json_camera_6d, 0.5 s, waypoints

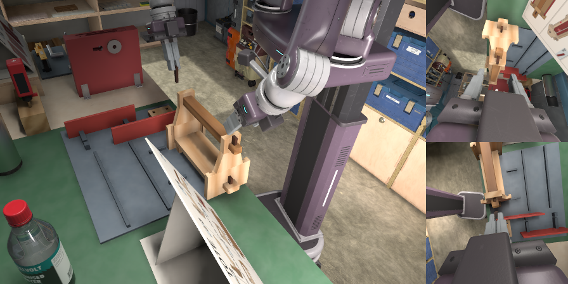R -110 -215 913, 17 94 30, -85 29 -44, 6. L 63 -40 695, -33 30 90, -87 28 -41, 56. Camera 656, 4 -77 -63
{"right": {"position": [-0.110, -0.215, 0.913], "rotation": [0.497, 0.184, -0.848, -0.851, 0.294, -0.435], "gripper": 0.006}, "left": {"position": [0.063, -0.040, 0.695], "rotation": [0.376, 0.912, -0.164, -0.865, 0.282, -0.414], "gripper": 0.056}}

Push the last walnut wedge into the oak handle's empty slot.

{"right": {"position": [-0.093, -0.197, 0.894], "rotation": [0.495, 0.173, -0.851, -0.851, 0.294, -0.435], "gripper": 0.000}, "left": {"position": [0.062, -0.039, 0.695], "rotation": [0.376, 0.912, -0.164, -0.865, 0.282, -0.415], "gripper": 0.056}}
